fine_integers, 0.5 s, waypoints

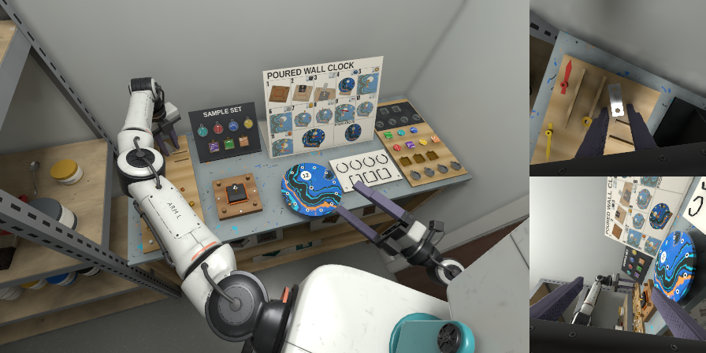R 382 83 172, 38 93 0, 0 0 -100, 128. L 433 695 24, 0 0 -100, 94 -35 0, 34. Base. Camera 23 207 744, 51 16 -85, 36 -93 4
38203,8281,17231,-15459,3034,-3059,12800,43342,69467,2393,-25806,-17887,-33,3390,0,0,0

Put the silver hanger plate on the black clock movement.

38223,8321,17216,-15467,3038,-3054,12800,43332,69471,2543,-25807,-17888,-55,6,0,0,0
